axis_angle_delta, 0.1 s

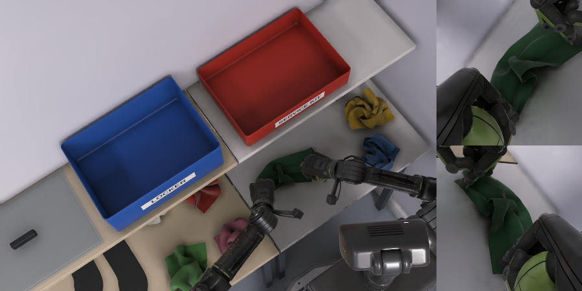R 422 -129 14, 13 6 -99, 88 46 14, 0, tips 21 44 80, 18 47 124, 7 44 74, -10 40 66, -22 38 60. L 446 17 16, 12 -7 -99, -83 54 -14, 0, tips 21 -44 81, 17 -48 125, 6 -43 74, -10 -40 66, -23 -39 60. Base. Camera -57 321 1932, 36 -13 -92, -55 -83 -10

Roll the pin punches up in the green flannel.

right position: 0.0 0.0 -0.2; index: 0.0 0.1 0.1; middle: 0.0 0.0 0.0; ring: 0.0 0.0 0.0; little: 0.0 0.0 0.0
left position: -0.1 0.0 -0.2; thumb: 0.0 0.0 0.0; index: 0.0 -0.1 0.0; middle: 0.0 0.0 0.0; ring: 0.0 0.0 0.0; little: 0.0 0.0 0.0
base: 0.0 0.0 0.0
